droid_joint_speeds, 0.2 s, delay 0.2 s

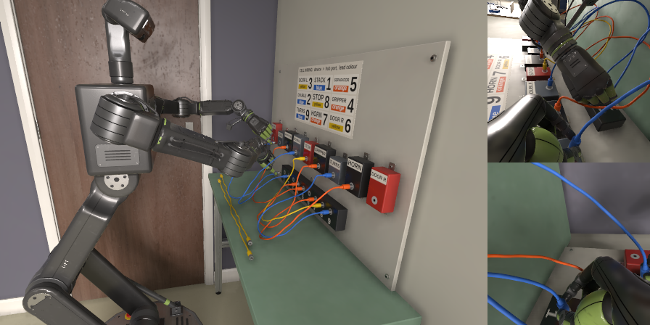R joints 66 -8 -83 58 38 -35 -25, 596 206 103, 70 0 -71, 0 100 0, 3, tips 14 33 124, 16 57 125, 7 44 64, -10 42 57, -22 41 52. L joints 72 63 -70 89 110 -44 -93, 598 290 226, 71 0 -71, 0 100 0, 2, tips 15 -33 125, 16 -57 126, 6 -44 65, -10 -42 58, -22 -41 53. Torso joints 447. Base. Camera 176 -890 497, 23 93 -29, 97 -24 2

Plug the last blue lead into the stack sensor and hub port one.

[0.21, -0.13, -0.24, -0.37, 0.42, 0.16, -0.01, 1.00, 0.000, 0.000, 0.000, 0.000, 0.000, 0.000, 0.000, 0.000, 0.000, 0.000, 0.000, 0.000, 0.000, 0.000, 0.000, 0.33, -0.33, -0.18, -0.59, 0.24, -0.54, -0.11, 1.00, 0.000, 0.000, 0.000, 0.000, 0.000, 0.000, 0.000, 0.000, 0.000, 0.000, 0.000, 0.000, 0.000, 0.000, 0.000, -0.002, 0.000, 0.000, 0.00]
